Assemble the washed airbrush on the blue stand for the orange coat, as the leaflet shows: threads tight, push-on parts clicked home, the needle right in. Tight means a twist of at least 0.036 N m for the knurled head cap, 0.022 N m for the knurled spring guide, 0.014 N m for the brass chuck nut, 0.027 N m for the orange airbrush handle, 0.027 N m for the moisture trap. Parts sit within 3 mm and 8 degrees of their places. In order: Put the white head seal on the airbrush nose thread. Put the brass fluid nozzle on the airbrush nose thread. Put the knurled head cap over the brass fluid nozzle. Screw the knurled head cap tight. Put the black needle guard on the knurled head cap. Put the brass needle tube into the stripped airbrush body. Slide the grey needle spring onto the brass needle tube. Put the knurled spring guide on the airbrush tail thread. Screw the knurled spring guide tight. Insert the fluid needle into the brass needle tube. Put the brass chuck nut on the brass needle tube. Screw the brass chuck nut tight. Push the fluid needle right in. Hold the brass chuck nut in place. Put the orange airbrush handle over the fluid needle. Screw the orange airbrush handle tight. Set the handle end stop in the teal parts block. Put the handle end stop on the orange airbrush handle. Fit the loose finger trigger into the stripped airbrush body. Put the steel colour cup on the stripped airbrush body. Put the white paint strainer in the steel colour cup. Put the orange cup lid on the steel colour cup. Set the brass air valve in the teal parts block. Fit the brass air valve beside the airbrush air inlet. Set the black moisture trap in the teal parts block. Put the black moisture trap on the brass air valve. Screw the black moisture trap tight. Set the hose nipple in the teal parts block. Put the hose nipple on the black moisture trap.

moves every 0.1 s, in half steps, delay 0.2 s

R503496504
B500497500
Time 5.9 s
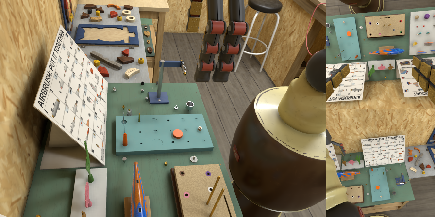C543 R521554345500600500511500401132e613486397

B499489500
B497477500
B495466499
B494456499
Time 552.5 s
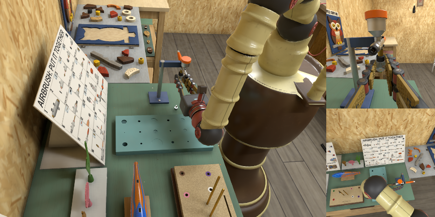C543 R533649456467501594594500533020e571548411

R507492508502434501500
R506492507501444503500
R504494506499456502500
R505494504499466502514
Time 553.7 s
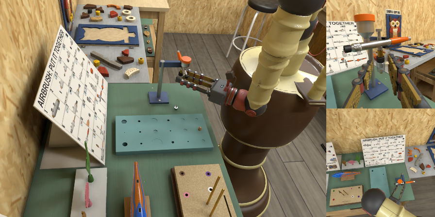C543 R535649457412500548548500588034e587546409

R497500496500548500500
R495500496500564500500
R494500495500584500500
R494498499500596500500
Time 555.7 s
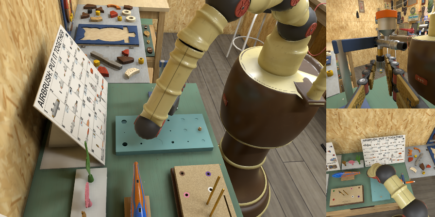C543 R531649456540500591591500460020e550559423

hold
R503496504500488500500
R504496502500474500500
R506494501500458500500
R508494502500450500500
R510492502500438500500
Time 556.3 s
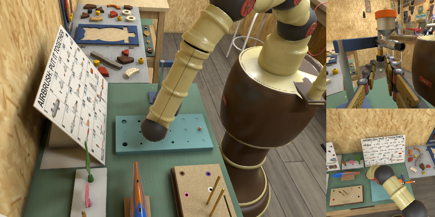C543 R531649456530500595595500470020e552558421

R510492502500426500500
R512492503500416500500
R511492505502412501500
R510492507502416501500
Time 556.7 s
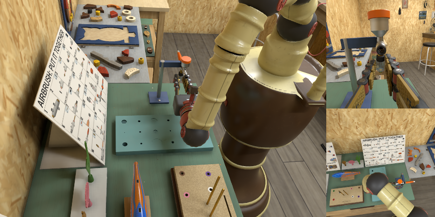C543 R533649456483501599599500517020e566550413

R510492507502422501500
R507494508501432503500
R506494507501444503500
R504494506501456503500
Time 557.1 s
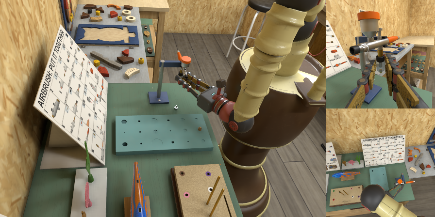C543 R534649457431501572572499569020e583544409

R505494504499468502514
R503494504499482502500
hold
hold
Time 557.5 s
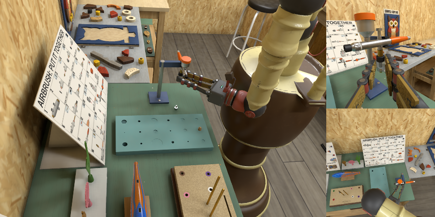C543 R535649457412501548548500588020e587546409

hold
hold
R503498504500502500500
R501498503500514500500
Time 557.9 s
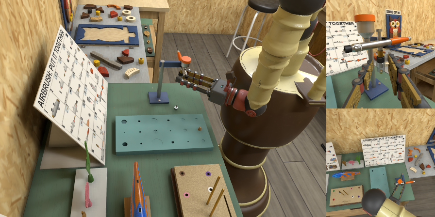C543 R535649457412500548548500588034e587546409

R500500500500532500500
R497500496500550500500
R496498494500566500500
R494498495499582502500
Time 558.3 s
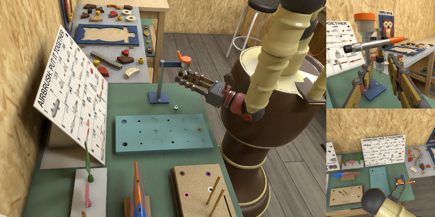C543 R535649457420500560560500580034e587545409

R492498498499596502500
R491498500500602500500
R492498503500602500500
R494498504500592500500
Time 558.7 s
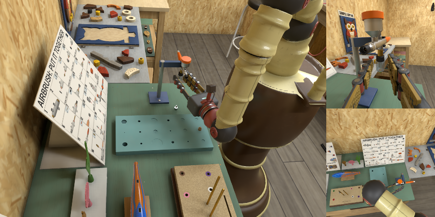C543 R533649456466500594594500534034e576547409

R496496505500578500500
R497494505500560500500
R500494504500544500484
R502496505502524501500
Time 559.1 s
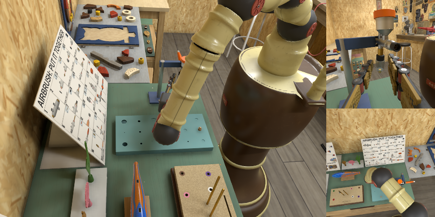C543 R531649455526500597597500474034e556556418

R503496504502510501500
hold
R502496501
R501498503
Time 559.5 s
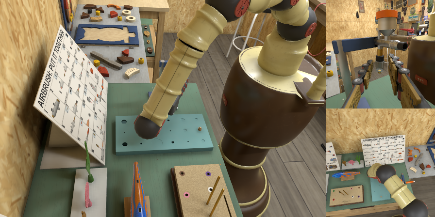C543 R531649456541500591591500459034e550560423

hold
hold
hold
R504496502500500500496
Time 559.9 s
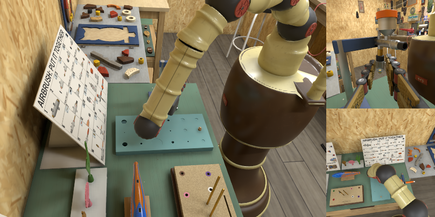C543 R531649456541500591591500459021e550560423

hold
hold
R503496504500498500500
R504496502500488500500
R504496502500474500500
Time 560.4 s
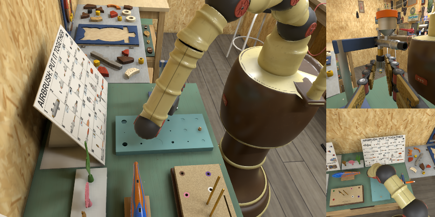C543 R531649456540500591591500460020e550560423

R506494501499460502500
R508494502500450500500
R508492502500438500500
R510492502500428500500
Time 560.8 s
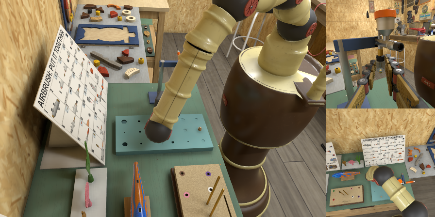C543 R532649456525500597597500475020e555557419

R510492502500418500500
R511492505502414501500
R510492507502414501500
R510492507501420503500
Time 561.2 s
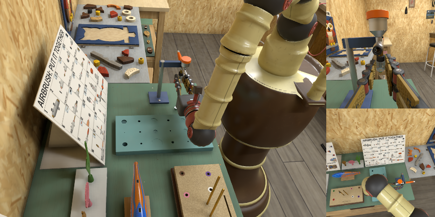C543 R533649456476501597597500524020e571548411

R508492506499432502500
R506492507499444502500
R504494506501458503500
R502494505501468503514
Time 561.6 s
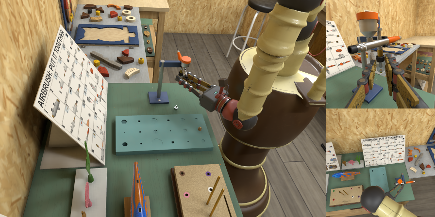C543 R535649457427501568568500573020e586544409

R503494504501482503500
hold
Re491502491
hold
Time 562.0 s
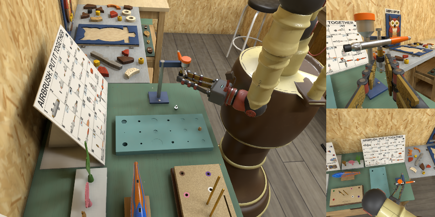C543 R535649457413501548548499587020e587546410

hold
R501498503500502500500
R501498503500516500500
R500500500499532502500
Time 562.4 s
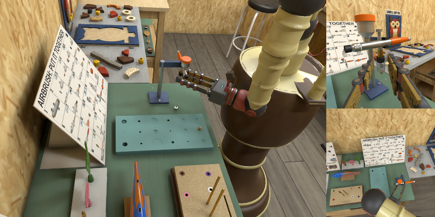C543 R535649457412500548548500588034e587546409

R497500496499550502500
R495500496500564500500
R494498495498582499500
R493498497498596499500
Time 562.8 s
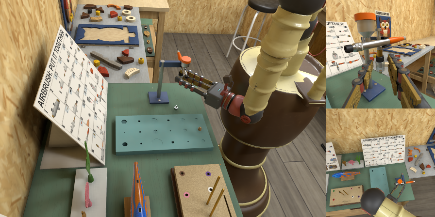C543 R535649457423499564564500577034e586545408

R491498500500602500500
R492498503500602500500
R494498504500592500500
R494496504500578500500
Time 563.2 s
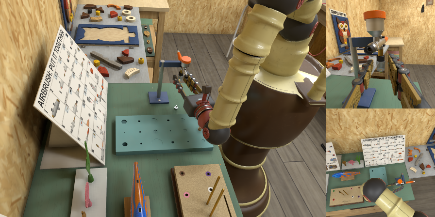C543 R533649455466500594594500534034e571549411

R497496505502560501500
R499494506502544501484
R502494505500524500500
R503496504
